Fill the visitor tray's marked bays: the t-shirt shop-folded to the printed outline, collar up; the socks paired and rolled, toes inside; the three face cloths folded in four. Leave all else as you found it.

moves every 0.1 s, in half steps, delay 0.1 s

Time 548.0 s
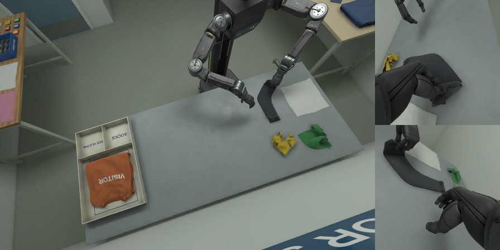C570 R588772388500600500595500470046t513511604i518569606m503568605r490569602l477571592e500722428 L643783433515596524550472582000t513467604i519456606m504458606r489462602l477460592e685695494

L488514483517500488500
L488520485515500490500
L491524489515500490500
L493524491513500491500
L495522494511500493500e474534480
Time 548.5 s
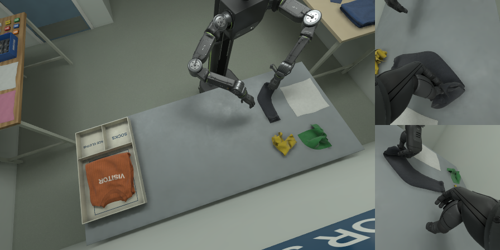C570 R588772388500600500595500470046t513511604i518569606m503568605r490569602l477571592e500722428 L640786430523590537548457576000t513467604i519456606m504458607r489462602l477460592e676699486

L496518496508500495500e483534488
hold
L500504500502500498500
L500500502
hold
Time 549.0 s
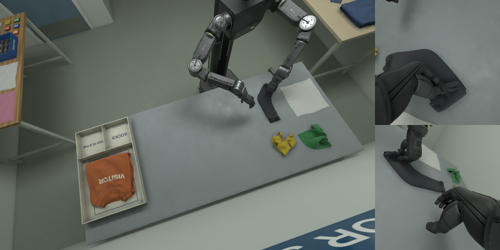C570 R588772388500600500595500470046t513511604i518569606m503568605r490569602l477571592e500722428 L639790428526587543546450574000t513466604i519456606m504458607r489462602l477460592e673704483

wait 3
L502500504
L504500504
hold
L502498504
hold
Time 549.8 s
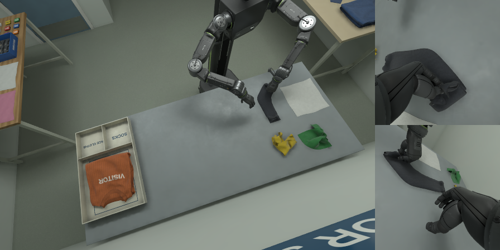C570 R588772388500600500595500470046t513511604i518569606m503568605r490569602l477571592e500722428 L640790429526587543546450573000t513466604i519456606m504458607r489462602l477460592e672704483

hold
L500498502492500505500t507460473i496527485m501515491
L500498502487500507500t504471484i497517492m500506495r500494501l498494501e524510520
L500496502483500510500t501498498i499495500m500488500r499484501l498482502
L500496502483500512500t500519501i500481500m500478499r499477501l500476500e531516527
L500496500481500512500t500524500i499480499m501479499r500481499l502482500
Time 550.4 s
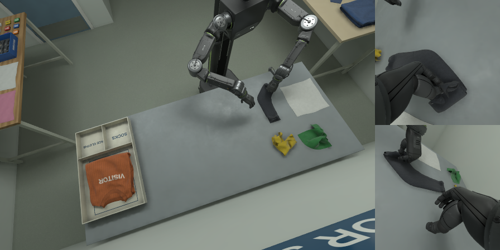C570 R588772388500600500595500470046t513511604i518569606m503568605r490569602l477571592e500722428 L640790428523590537547456576000t513465604i519455606m503455606r489456603l475454593e676705485

L500498500481500512500t500524501i499481498m501485499r501490499l502490499
L498498502481500512500t500510500i499492499m500494500r501493499l501493499
L498498502481500512500t500502500
L500498502481500512500
L500498502483500512500i500501500
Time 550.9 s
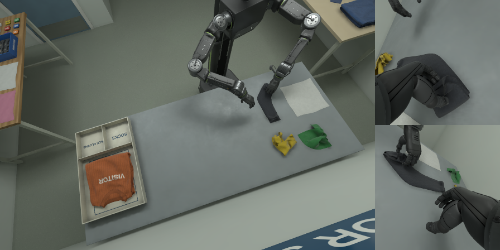C570 R588772388500600500595500470046t513511604i518569606m503568605r490569602l477571592e500722428 L639790427515596524551471581042t513489605i518434605m503434606r489435603l477433592e682706491

L500498502483500512500t500499500
L500500502481500512500
L500500502481500512500
L500500502481500512500
L500500502481500512500
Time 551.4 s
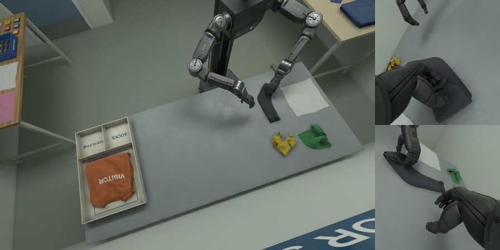C570 R588772388500600500595500470046t513511604i518569606m503568605r490569602l477571592e500722428 L639790427506599511552487584040t513487605i518434605m503434606r489434602l477432592e686709496

L498502502483500510500
L498502504489500507500
hold
hold
L500498502
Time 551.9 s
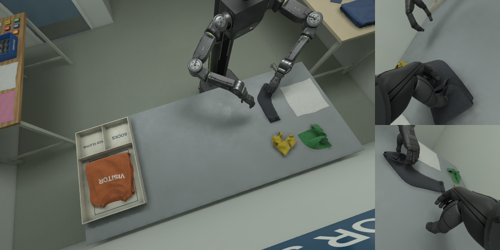C570 R588772388500600500595500470046t513511604i518569606m503568605r490569602l477571592e500722428 L638790426500600500553500585040t513487605i518434605m503434606r489434602l477432592e689712500

hold
hold
hold
L500492504496500502500t500497500i500503500m500504499r500503500l500502500
L500484504492500505500t500495499i500502500m500502499r500506500l500506500
L503476506487500507500t501482497i500509499m500505499l500506500
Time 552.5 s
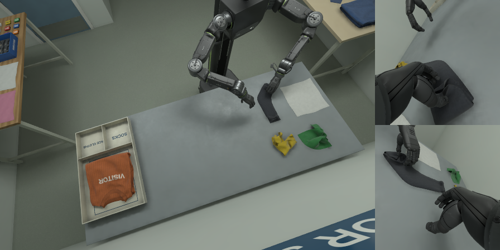C570 R588772388500600500595500470046t513511604i518569606m503568605r490569602l477571592e500722428 L638790426499600500553500585039t513487605i518435605m503434606r489435602l477432592e689712500

L505474506483500510500t500499500i500501500m500500501r500502500l500503500
L507476509481500512500t501488498i500507499m500504500r500503500l500504500
L512480515479500514500t499507501i500498500m500501500r500498500l500499500
L516484525477500514500m500501500
L519490534477500514500i500497501
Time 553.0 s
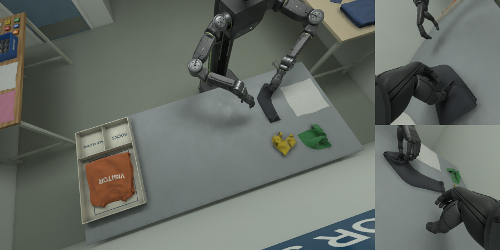C570 R588772388500600500595500470046t513511604i518569606m503568605r490569602l477571592e500722428 L639785427492599488552515584022t513475603i518442605m503439605r489440602l477439592e693713507

L522494538479500512500
L520500538481500512500
L517510534485500510500
L515520529487500509500
L512528521491500507500
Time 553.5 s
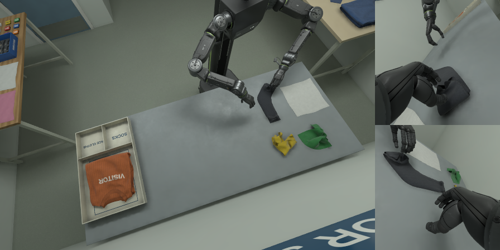C570 R588772388500600500595500470046t513511604i518569606m503568605r490569602l477571592e500722428 L643784433484595474550531581032t512483604i518439605m503439605r489438602l477437592e698719522

L507532513
L503530508496500502500
L498528504
L498524502
L498520500
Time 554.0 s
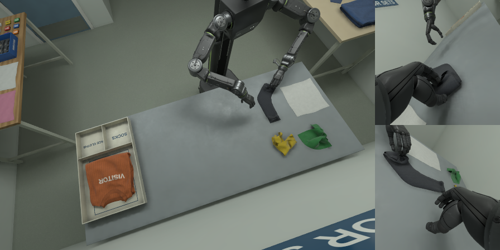C570 R588772388500600500595500470046t513511604i518569606m503568605r490569602l477571592e500722428 L645790436480593468549538579032t512483604i518439606m503439605r489438602l477437592e698724525

hold
hold
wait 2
Lt501501501
Lt501495501i500506500m500506500r500506500l500505500
L498502502496500502500t500490501i500512500m500512500r500512500l500511500
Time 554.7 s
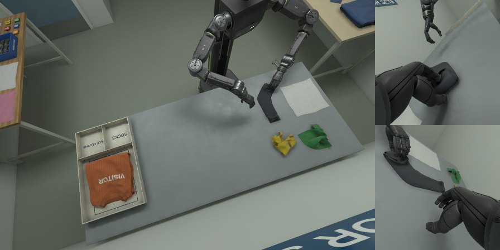C570 R588772388500600500595500470046t513511604i518569606m503568605r490569602l477571592e500722428 L645793436480593468549538579031t512482604i518439606m503439605r489438602l477437592e697726525

L498502500t500495500i500506500m500505500r500507500l500507500
L498500500494500505500t501487496i500507498m500504498r500507499l501507500
L498500500494500505500t503471487i499515494m500508496r500507499l501507500
L498500500492500503500t506461477i499522490m501513495
L498498498492498503500i499520491
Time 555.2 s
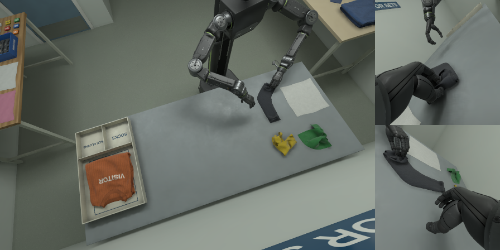C570 R588772388500600500595500470046t513511604i518569606m503568605r490569602l477571592e500722428 L645793436478591465548541577003t513465601i517450604m503449604r489450602l477449592e697727525

L498498496494498503500t505470480
L495498494494500505500t504471482
L493498493494500505500t503474484i499519492r501502500l500501500
L493498493t502478488i499517493m500509497r501503500l500502500
L496498496t502482492i500515495m500508498
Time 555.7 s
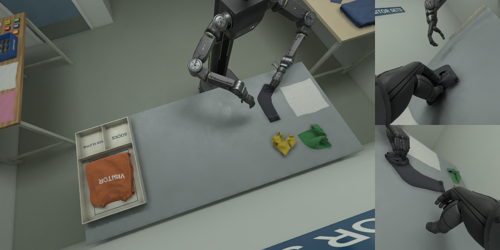C570 R588772388500600500595500470046t513511604i518569606m503568605r490569602l477571592e500722428 L644793434475589461546546576001t513464602i515450605m504450604r489453602l477452592e696729526

L498498500498500500500t502486494i502513496m500506498r500502500
Lt500489496i498510497m499506498r500502500l500501500
Lt500492498i499509498m499505499r500502500l500502500
Lt500495499i500507498m500504499
Lt499497499i500506498m500503499r500502500
Lt499497499r500502500l500501500
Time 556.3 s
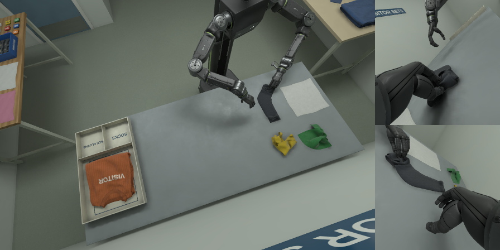C570 R588772388500600500595500470046t513511604i518569606m503568605r490569602l477571592e500722428 L643793433475588460546547575003t514467604i517452606m503452605r490456602l477456592e696730526

L498498500t499498499i500504499
Lt499498500i500503500m500502500
Lt499498500i500502500
Lt499499500m500501500
Lt499498499i500502499r500501500l500501500
Lr500502500
hold
hold
Lt499498500
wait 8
L496496500504500498500
L496490498509500493500
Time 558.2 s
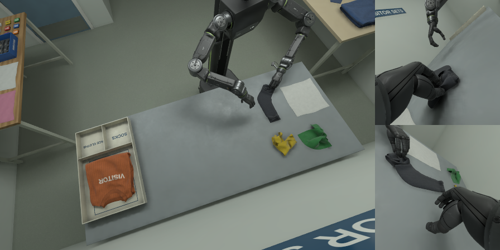C570 R588772388500600500595500470046t513511604i518569606m503568605r490569602l477571592e500722428 L643793433475588460546547575004t513469605i517453605m503453605r490459603l477457592e696730526

L493484495515500490500
L493482493521500488500
L491480489525500486500
L489478487528500481500e496432434
L489480487530500481500e491424429
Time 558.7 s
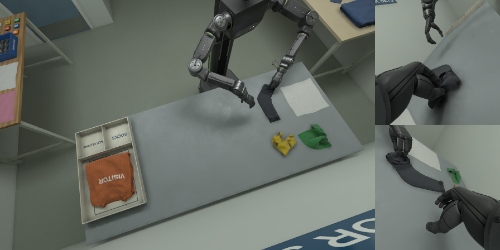C570 R588772388500600500595500470046t513511604i518569606m503568605r490569602l477571592e500722428 L642790432481594471549535580004t513469605i517453605m503453605r490459603l477457592e696725521

L489480487530500481500e483428425
L491484489528500481500
L491484489526500483500
L493488491521500486500
L493492493517502490500
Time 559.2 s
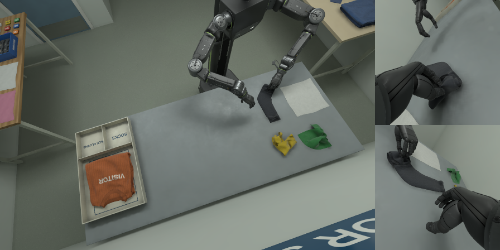C570 R588772388500600500595500470046t513511604i518569606m503568605r490569602l477571592e500722428 L641787429495600492552509585004t513469605i517453605m503453605r490459603l477457592e693711507

L496496498509502493500
L498496500
hold
hold
hold
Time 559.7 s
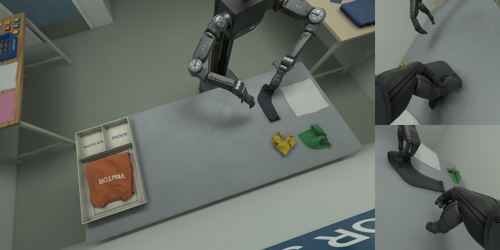C570 R588772388500600500595500470046t513511604i518569606m503568605r490569602l477571592e500722428 L640786428500600500553500585004t513469605i517453605m503453605r490459603l477457592e691707502

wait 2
L498498500504500498500
L496494496508500495500
L493492493511500493500
L491488489513500491500
L491488487517500488500
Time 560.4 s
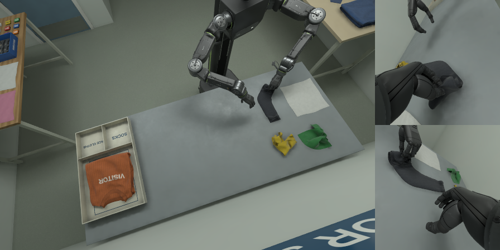C570 R588772388500600500595500470046t513511604i518569606m503568605r490569602l477571592e500722428 L640785427503600505553495585004t513469605i517453605m503453605r490459603l477457592e689706500

L488488485521500488500
L488492483521500488500
L486494481521500486500
L484496479521500486500
L484498479521500486500
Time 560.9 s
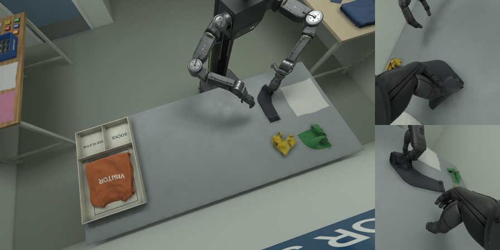C570 R588772388500600500595500470046t513511604i518569606m503568605r490569602l477571592e500722428 L637783424512597520551477582004t513469605i517453605m503453605r490459603l477457592e682703491

L484500477521500486500
L484502477521500486500
L484502477521500488500
L486502479519500488500
L488506481515500488500
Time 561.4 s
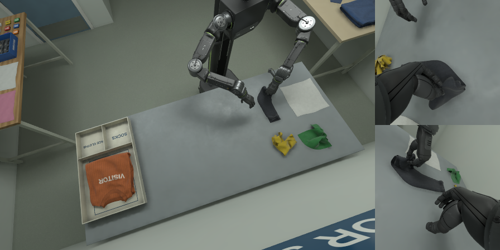C570 R588772388500600500595500470046t513511604i518569606m503568605r490569602l477571592e500722428 L634784419522591536548458577003t513469605i517453605m503453605r490459603l477457592e671704482

L488510483513500491500
L488514485511500491500
L491516489509500493500
L493516493508500495500
L495514494506500495500
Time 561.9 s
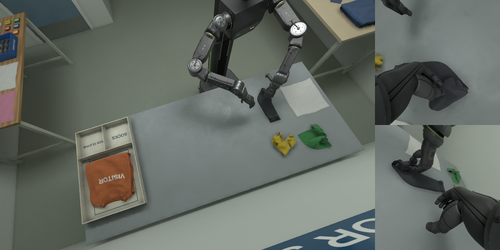C570 R588772388500600500595500470046t513511604i518569606m503568605r490569602l477571592e500722428 L632786415527585545545448572003t513469605i517453605m503453605r490459603l477457592e659708476

hold
hold
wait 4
L502498504
hold
hold
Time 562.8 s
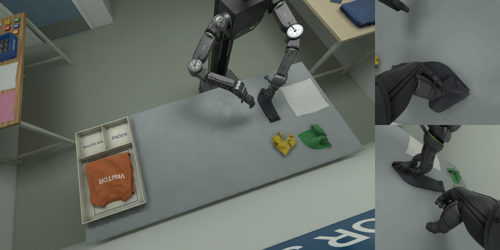C570 R588772388500600500595500470046t513511604i518569606m503568605r490569602l477571592e500722428 L631788414529584546544445571003t513469605i517453605m503453605r490459603l477457592e655711474

hold
hold
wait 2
L500498504492500505500e519512510
L500498502485500510500t500501499i500498500m500498500r499496500l499497500
L500498502481500512500t500509500i500491501m500491501r500490500l498490501e542516522
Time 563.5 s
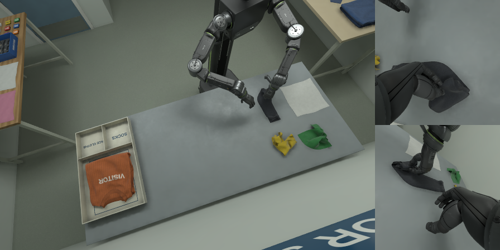C570 R588772388500600500595500470046t513511604i518569606m503568605r490569602l477571592e500722428 L631788414528585545545448572003t513469605i517453605m503453605r490459603l477457592e656711475

L500498502479500514500t500514500i500485500m500486500r499480501l499483501
L498498502479500514500t500514500i500486500m500486500r500481500l501482500
L500498502479500514500
L500498502479500512500r501493499l501493499
L500498502479500512500l500496499
